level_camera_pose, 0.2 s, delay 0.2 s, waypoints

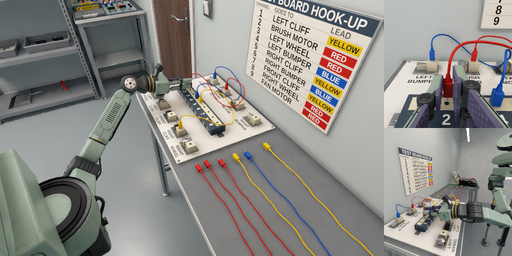R -44 510 875, 90 20 40, 41 -1 -91, 12. Base. Camera 593, -3 66 75, 100 4 0
R489628469590520540541499409012 B500500500

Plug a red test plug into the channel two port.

R489629468590520540541499409000
